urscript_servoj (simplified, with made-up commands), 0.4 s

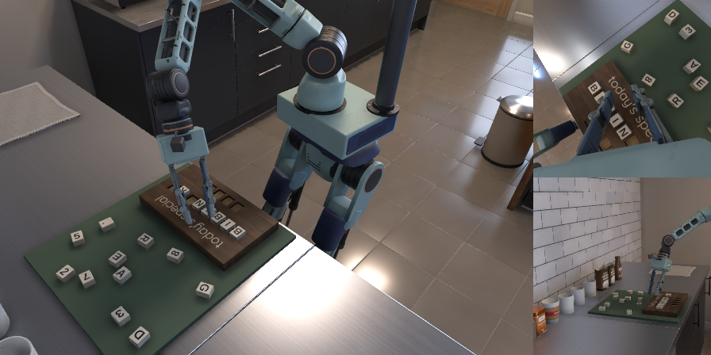R joints 53 53 68 114 -35 37 -48, 505 104 105, 12 46 -88, 97 -26 -1, 40. Torso joints 396. Base. Camera 842 745 806, -49 -59 -65, -77 63 1
servoj([0.9323, 0.9179, 1.1828, 1.9870, -0.6101, 0.6411, -0.8343])
rq_move(181)
set_torso([0.396])
set_base([0.000, 0.000, 0.0000])

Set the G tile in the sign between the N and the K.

servoj([0.4667, 0.6890, 0.8359, 1.9902, -0.6464, 0.2903, -0.1182])
set_torso([0.397])
set_base([0.000, 0.000, -0.0001])
